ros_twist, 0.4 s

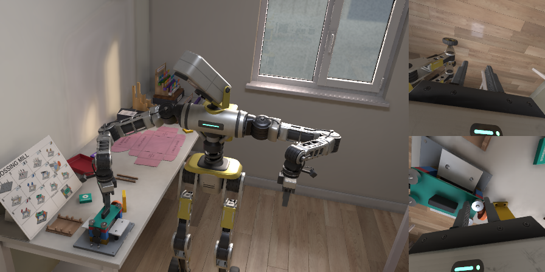R 433 -365 111, -1 0 -100, -76 -65 0, 33. L 331 369 229, 0 -2 -100, 100 0 0, 40. Base. Camera 1564 288 1072, -88 -19 -44, -24 97 6

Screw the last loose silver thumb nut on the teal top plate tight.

right_twist: {linear: {x: 0.000, y: 0.000, z: -0.001}, angular: {x: 0.00, y: 0.00, z: 2.06}}
right_gripper: {position: 0.033}
left_twist: {linear: {x: 0.000, y: 0.000, z: 0.000}, angular: {x: 0.00, y: 0.00, z: 0.00}}
left_gripper: {position: 0.040}
cmd_vel: {linear: {x: 0.000, y: 0.000}, angular: {z: 0.000}}
